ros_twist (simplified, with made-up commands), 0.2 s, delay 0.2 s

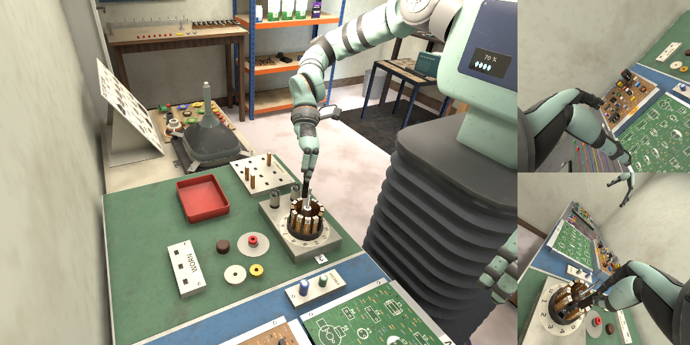R 377 -144 154, 14 21 -97, 48 84 25, 0, tips 12 31 105, 13 48 105, 6 36 57. L 397 244 317, 0 0 -100, -100 0 0, 81, tips 13 10 103, 18 -89 104, 3 -90 105. Base. Camera 715 301 562, -36 -72 -59, -90 43 2

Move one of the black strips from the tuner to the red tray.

right_twist: {linear: {x: 0.191, y: -0.143, z: 0.004}, angular: {x: -0.37, y: -0.28, z: 0.42}}
right_gripper: {position: 0.000}
right_thumb: {thumb_x: 0.000, thumb_y: 0.000, thumb_z: 0.000}
right_index: {index_x: 0.000, index_y: 0.000, index_z: 0.000}
right_middle: {middle_x: 0.000, middle_y: 0.000, middle_z: 0.000}
left_twist: {linear: {x: 0.000, y: 0.000, z: 0.000}, angular: {x: 0.00, y: 0.00, z: 0.00}}
left_gripper: {position: 0.081}
left_thumb: {thumb_x: 0.000, thumb_y: 0.000, thumb_z: 0.000}
left_index: {index_x: 0.000, index_y: 0.000, index_z: 0.000}
left_middle: {middle_x: 0.000, middle_y: 0.000, middle_z: 0.000}
cmd_vel: {linear: {x: 0.000, y: 0.000}, angular: {z: 0.00}}
